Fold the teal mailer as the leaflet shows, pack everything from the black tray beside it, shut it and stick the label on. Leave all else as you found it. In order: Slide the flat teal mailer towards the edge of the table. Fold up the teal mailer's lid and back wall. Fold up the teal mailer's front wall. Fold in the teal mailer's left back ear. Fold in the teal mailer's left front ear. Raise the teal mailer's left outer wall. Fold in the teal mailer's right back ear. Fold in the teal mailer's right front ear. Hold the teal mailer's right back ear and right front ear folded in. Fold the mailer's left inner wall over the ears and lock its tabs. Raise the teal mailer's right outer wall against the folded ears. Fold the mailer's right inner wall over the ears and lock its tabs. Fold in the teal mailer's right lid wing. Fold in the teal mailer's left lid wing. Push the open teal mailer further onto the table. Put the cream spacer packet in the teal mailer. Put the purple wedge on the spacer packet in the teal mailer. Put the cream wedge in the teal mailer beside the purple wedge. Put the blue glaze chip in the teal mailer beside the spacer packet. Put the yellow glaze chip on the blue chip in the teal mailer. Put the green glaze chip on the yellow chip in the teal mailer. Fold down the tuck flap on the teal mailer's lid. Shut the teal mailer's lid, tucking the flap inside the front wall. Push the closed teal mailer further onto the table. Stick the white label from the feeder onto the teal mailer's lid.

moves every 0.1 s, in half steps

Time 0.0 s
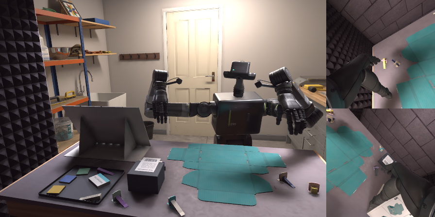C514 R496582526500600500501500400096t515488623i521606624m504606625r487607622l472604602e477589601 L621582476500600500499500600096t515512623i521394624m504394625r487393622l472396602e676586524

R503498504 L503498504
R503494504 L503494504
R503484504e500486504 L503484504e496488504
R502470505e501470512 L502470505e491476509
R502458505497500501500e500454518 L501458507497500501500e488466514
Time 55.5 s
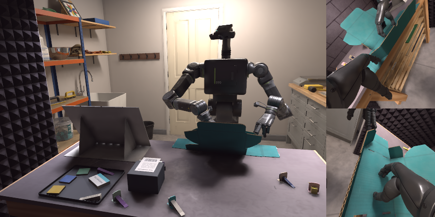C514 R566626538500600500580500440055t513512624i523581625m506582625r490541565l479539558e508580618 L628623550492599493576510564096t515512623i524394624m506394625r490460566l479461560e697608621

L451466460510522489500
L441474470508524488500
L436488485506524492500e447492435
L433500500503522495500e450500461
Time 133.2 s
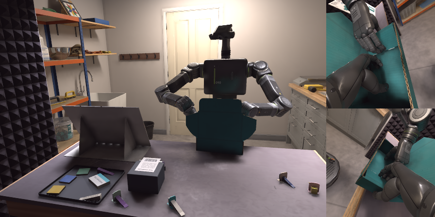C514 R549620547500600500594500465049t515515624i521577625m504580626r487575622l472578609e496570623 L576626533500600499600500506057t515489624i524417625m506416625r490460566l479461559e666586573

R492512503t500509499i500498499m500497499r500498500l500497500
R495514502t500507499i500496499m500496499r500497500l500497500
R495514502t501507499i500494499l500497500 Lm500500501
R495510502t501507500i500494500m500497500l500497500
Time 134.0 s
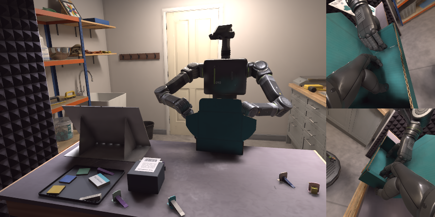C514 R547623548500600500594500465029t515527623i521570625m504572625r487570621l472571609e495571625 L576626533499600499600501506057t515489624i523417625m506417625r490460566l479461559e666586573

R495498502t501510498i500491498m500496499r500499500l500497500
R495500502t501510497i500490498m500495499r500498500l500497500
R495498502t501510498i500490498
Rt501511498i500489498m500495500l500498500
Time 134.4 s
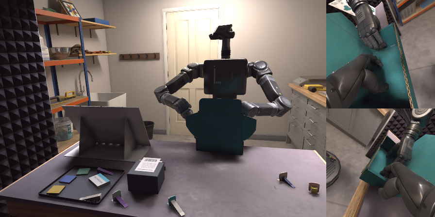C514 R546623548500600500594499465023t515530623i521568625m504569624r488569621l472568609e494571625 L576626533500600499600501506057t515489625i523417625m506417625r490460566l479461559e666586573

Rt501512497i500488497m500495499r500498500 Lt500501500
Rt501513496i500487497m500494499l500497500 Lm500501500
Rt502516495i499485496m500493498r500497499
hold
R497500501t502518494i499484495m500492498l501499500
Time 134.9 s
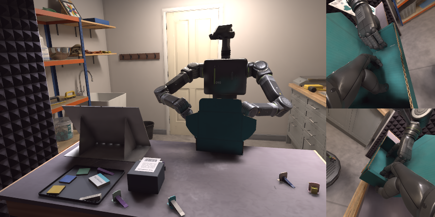C514 R546623548501600499594499465021t515531623i521566625m504567625r487567621l472564609e494571625 L576626533499600499600501506058t515489624i523417625m506417625r490460566l479461559e666586573

R496500500498500495500t502520494i500484495l501499500 Lm500501501
R495500502496500487500t502521493i500483495m500492498 Li501500500
R493498501494500481500
R495498502494500481500t502523492i499481494m501490497r500498500l500498499 Lt500500501
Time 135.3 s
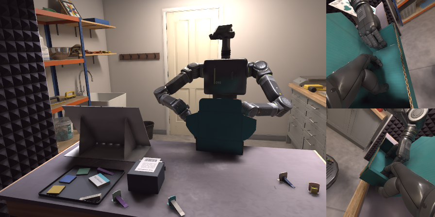C514 R545623548506600498594494466018t515532623i521565625m504566625r487567621l473564609e494573628 L576626533499600499600501506058t515489624i524417625m506417625r490460566l479461559e666586573

R497496501494500481500t503522492i499482494m501490497
R500496500493500483500t503522491i499482494m501491497r500498500l500498500
R503496499496500487500t503523491m500493497r500498500l500498500
Rt503523490i500487495m500496499r500498500l500499500
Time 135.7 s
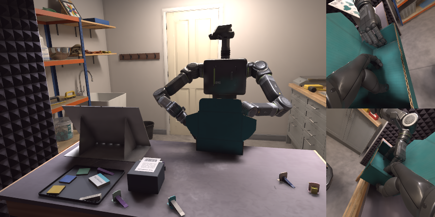C514 R544623549518598493592481466005t515538622i520557624m505558623r487565621l473562609e493576631 L576626533500600499600500506058t515490625i524417625m506418625r490460566l479461559e666586573

Rt503524489i500486494m500495498r500498500l500499500
Rt503526488i499485494m500494498r500497500 Lt500498500
Rt503527488i499484494m500493498
Rt503528487i499483493r500497499l500498500
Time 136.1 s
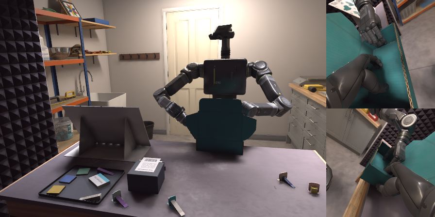C514 R544623549519598493592480466004t515538622i521556624m504558624r487561621l473562609e493576631 L576626533500600499600500506058t515490624i524417625m506418625r490460566l479461559e666586573

R506496496t504529486i500482492m500492497r500497499 Lm501499500
R507496499496500494500i499484493
R506496501493500483500t502523490i498487495m500494497r500499500l500498499
R504496504489500472500t501519492i495490496m500496498r500500501 Li499500500
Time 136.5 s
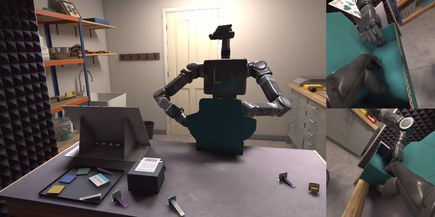C514 R544623549526596490590473467004t515538623i523556625m504557624r487560620l472562609e493577632 L576626533500600499600500506058t515489624i524417625m507417625r490460566l479461559e666586573

R504496504488500467500t501516494i497492496m501497498 Li499501500m500500501
R505500503489500472500t501514495i498492496l501498500
R506510501t502513496i499493497m500498499r500499500l502498500e507514508
R506520501t502513496i500495499m500499500
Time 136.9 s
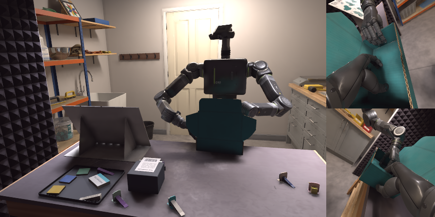C514 R545623549538591486586459469006t514535623i520556624m504557624r487559621l472565610e494581635 L576626533500600499600500506057t515489624i524417625m506417625r490460566l479461559e666586573

R506528501t502512497i500496499m499500500
R506532501i500496499r500499500l502497499
Rt502513496i500495498l501498500
Rt502513496l500499500
hold
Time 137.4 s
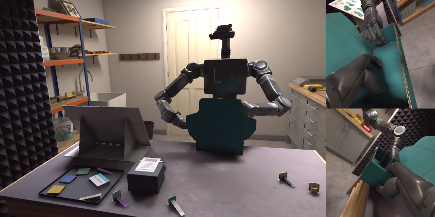C514 R545623549538591485586459469007t515535623i521557624m504557624r487559621l472565609e494581635 L576626533499600499600501506057t514489624i524417625m506416625r490460566l479461559e666585573

hold
R506524501t501506499i500497500l501499500 Lt501499500m501501500
R506518501t500499500i500499500l500499500
R506514501i500501500m500501500r500501500l500501500 Lm501502501
R506510501t500499500i500501499m500502500r500502500l500501500 Lt502499501
R504502502t501500500i500502500m500503500r500503500l500502500 Li500499500
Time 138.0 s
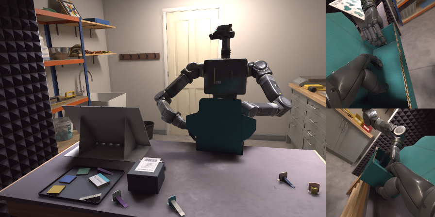C514 R545624549538591485586459469012t514532623i521559624m503558624r487559621l471568610e494582636 L576626533499600499600501506057t515489624i524418625m507417625r490460566l479461559e666586573

R504496502t501499500i500503500m500504500r500504500l500502500
Rt501491500i500511501m500511501r500511500l501507500
R504494500t501488500i500514500m500511501r500511500l501508500
R504474497502500505500i500510500m500509501
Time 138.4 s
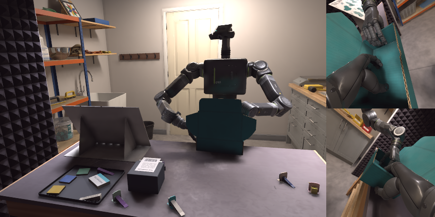C514 R545623550539591485585458469029t515525624i521568625m503568624r487569621l472574610e494582636 L576626533499600499600501506058t515489624i524417625m507417625r490460566l479461559e666585573

R504452497504500513500t500496501i500504501l501501499
R506442496509500522500 Lm499500500
R508450497512500530500
R509456496514500534500t500501500
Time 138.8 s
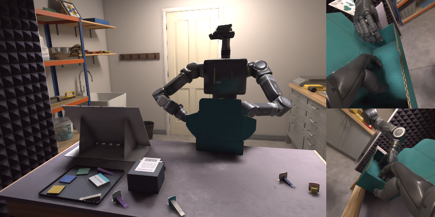C514 R545615549530595489589468467037t515520624i521573626m503572625r487572621l473575609e491575633 L576626533499600499600501506058t515489624i524417625m507417625r490460566l479461559e666585573

R507458495513500536500e494444463
R509458496514500534500e498442459
R504462497511500532500
R482472500507500521500 Li500501501
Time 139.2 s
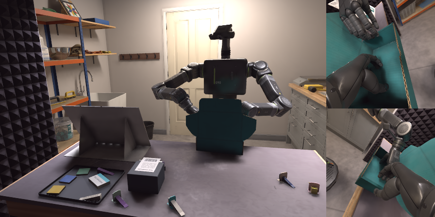C514 R546607549504600498594496466036t515521624i521572626m503572625r487573621l473575609e491564626 L576626533500600499600500506058t515489624i524417625m506417625r490460566l479461559e665586573

R461486503
R463504502 Li500501500
R483516503
R500524500
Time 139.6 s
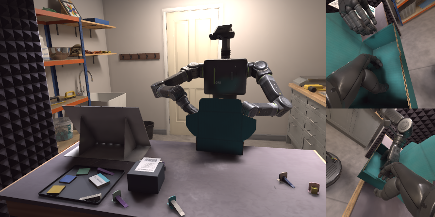C514 R540606550500600500594500466036t515521624i521572626m503572625r487573621l473575609e489562627 L576626533499600499600501506057t515489624i524417626m506417625r490460566l479461559e666586573

R503526499 Lm500500501
R504524497 Li500501500
R500528500m500502502
R497528501m500504503
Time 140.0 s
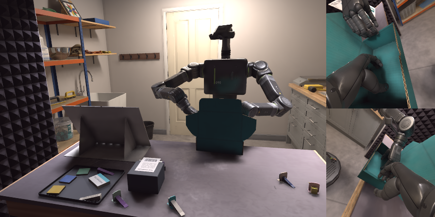C514 R541609550501600498594499466034t515521624i521572626m504569622r487573621l473575609e490564627 L576626533499600499600501506057t515488624i524418625m506417626r490460566l479461559e666586573

R496524500m500506505
R495508502 Lt502500500i500499500
R495492502m500508506
R497480501m500508505
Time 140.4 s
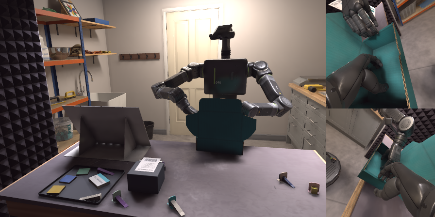C514 R540608550501600499594499466036t515521624i521572626m504571625r487573621l473575609e490564627 L576626533499600499600501506057t515489624i524417625m506417625r490460566l479461559e666586573

R501470498 Lt502500500m500501500
R504474497m500499499
R503486499m500496498
Rm500496498
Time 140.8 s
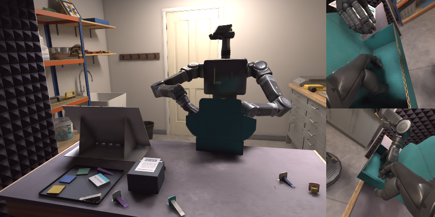C514 R540604550500600500594500466037t515521624i521572626m504575627r487573621l473575609e489562627 L576626533499600499600501506058t515489624i524417625m506417625r490460566l479461559e666586573

hold
Lt502499501
Lm500500501
hold
Li500501500
Lt501498501
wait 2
Rt500499500i500502500
Rt500492501i500510501m500505500r500495498l500498500
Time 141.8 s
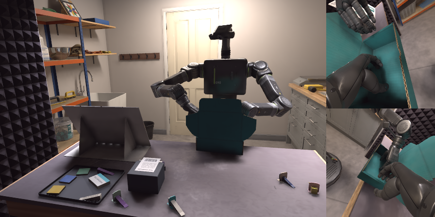C514 R540604550500600500594500466037t515521624i521573626m504573626r487573621l473575609e489562627 L576626533500600499600500506057t515489625i524418625m506417625r490460566l479461559e666586573

Rt500480501i501521501m501516501r501481487l502485497
Rt500472500i502528499m502527501r502470468l505470483
Rt500475497m502528499r503474454l506466462
Rt500485497i502513497r502488461l504480457 Lt501499500
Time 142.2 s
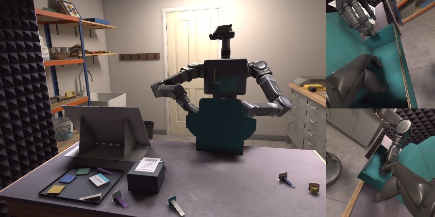C514 R540604550500600500594500466091t515494625i523601626m506598627r489542589l478545591e489562627 L576626533500600499600500506057t515489625i524418625m506417625r490460566l479461559e666586573

Rr501498477l502494472
Rr500500492l500500490
Ri500501500r500500498l501500498 Li500499500
Rr500500499l500500498
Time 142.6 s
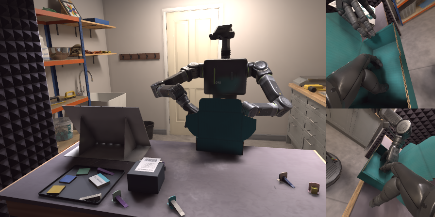C514 R540604550500600500594500466096t515488623i524606624m506606625r490540567l479538563e489562627 L576626533499600499600501506057t515489624i524418625m506417625r490460566l479461559e666586573

Lt501499501
Rl500500498
hold
hold
Rl500501499
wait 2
Lt501499500
Lm500499500
hold
Lm500499501
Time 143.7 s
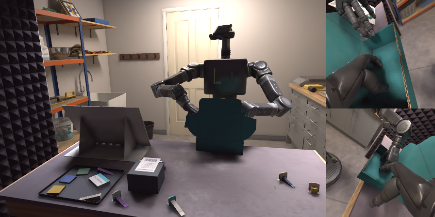C514 R540604550500600500594500466096t515488623i524606624m506606625r490540566l479539560e489562627 L576626533500600499600500506057t515489624i524417625m506417625r490460566l479461559e666586573

hold
Li500501500
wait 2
R493498501501504498500t500509501i500496501m500496500
R487496504499508497500t500515501i500491501m500490500
R481496506497510496500t500516501i500488501m500488500
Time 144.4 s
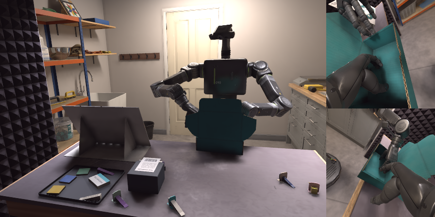C514 R538604550501600500593499463090t515496624i524601625m506602625r490540566l479539560e488562628 L576626533499600499600501506057t515489624i524417625m506417625r490460566l479461559e666586573

R481496506497510496500t500514500i500488500m500488500
R481496506497510496500t500514500i500489500m500488500
R481496506497510496500t500514500i500489500m500488500
R481496506498510495500t500508500i500488500m500488500e484492523
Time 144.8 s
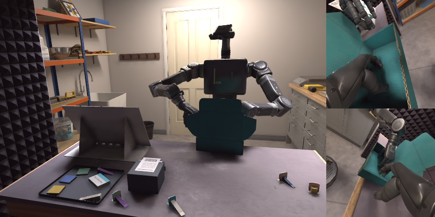C514 R534603552504600497590495456053t515516624i524584626m506584625r490540566l479539560e485562633 L576626533499600499600501506057t515489624i524417625m506417625r490460566l479461559e666586573

R481496506500510496500t500505500i500489500m500488500e486494524
R482496504499510497500i500490500m500493500e487494521
R482498504497510496500t500502500i500495500m500495500 Lm499499501
R482496504497510496500t500502500i500497500m500497500
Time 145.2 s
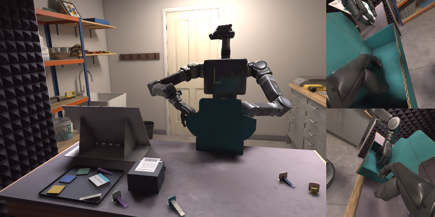C514 R530602553506600495586492450040t515519624i524574626m506575625r490540566l479539560e483561637 L576626533499600499600501506057t515489624i524417625m506417625r490460566l479461559e666586573

R481496506497512496500t500503500i500497500
R484494505497510496500t501516497i499490498m500492498r500500498l500500498
R481496506498510495500t500502500i500499500m500499500r500500499l500499500 Lm500499501
R482496504500510496500t500498500i500503500
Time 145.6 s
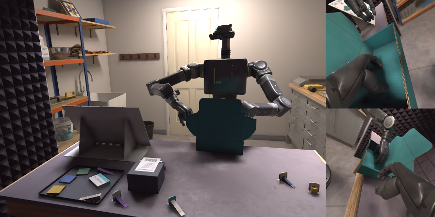C514 R526602555509599493582489444027t515527623i523568625m506570625r490540565l479539559e481561642 L576626533499600499600501506057t515489624i524417625m506417625r490460566l479461559e666586573

R481496506499510497500r500500501l500500501
R484496505497510496500
R479496503497510496500
R461490489496512494500
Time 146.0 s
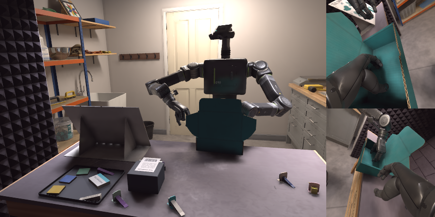C514 R522601556511599491578486439036t515521624i524573625m506572625r490540566l478539560e479561646 L576626533499600499600501506057t515489624i524417625m506417625r490460566l479461559e666586573

R443482471496514494500
R443478440496522496500
R461476413498528499500
R477482399500530500500
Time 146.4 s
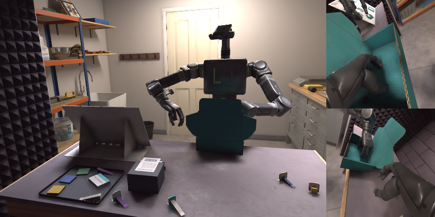C514 R512597543512598487567482428036t515521624i524573625m506572625r490540566l478539560e480561642 L576626533499600499600501506057t515489624i524417625m506417625r490460566l479461559e666586573

R494488401500530500500
R533496425499530502500e523490449 Lm501498501
R569498456499526502500e513490471
R573498501499516502500 Lm500498501
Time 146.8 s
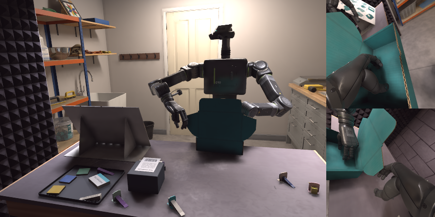C514 R519596531510599486553483417036t515521624i524573625m506572625r490540566l478539560e485559632 L576626533499600499600501506057t516489624i524417625m507417625r490460566l479461559e666585573

R555500537
R539502556
R536504556 Lt501499501
R546502546
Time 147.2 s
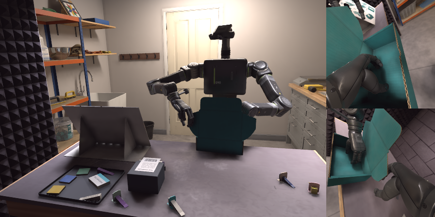C514 R526596539509598485552483416036t515521624i523573625m506572625r490540566l478539560e481559638 L576626533500600499600501506057t515489624i524418625m507417625r490460566l479461559e666586573

R557500533500500500500 Li500499500
R569496515500504500500i501500500
R572494500500508500500
R573490481500518500500
